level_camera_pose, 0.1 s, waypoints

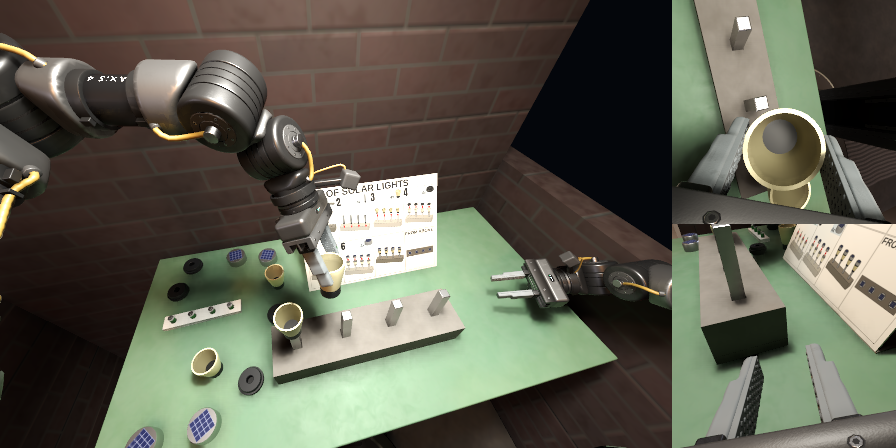R 425 561 328, -94 32 7, 3 -15 99, 35. L -11 347 242, 36 88 -31, -20 -25 -95, 54. Base. Camera 665, 0 71 70, 100 0 0
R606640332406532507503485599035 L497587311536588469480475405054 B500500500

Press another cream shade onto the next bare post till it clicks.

L503599307534593484481490402045
